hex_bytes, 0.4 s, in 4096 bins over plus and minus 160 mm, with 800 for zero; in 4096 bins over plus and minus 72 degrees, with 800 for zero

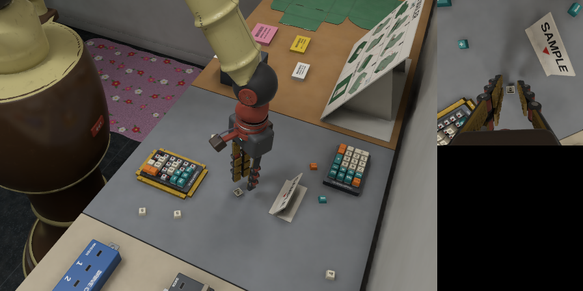R 66 728 562, 0 100 1, 56 1 -83, 28. Base. Camera 779, 0 74 67, 100 0 0

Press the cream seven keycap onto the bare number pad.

8448C6885800800800CA9800800800
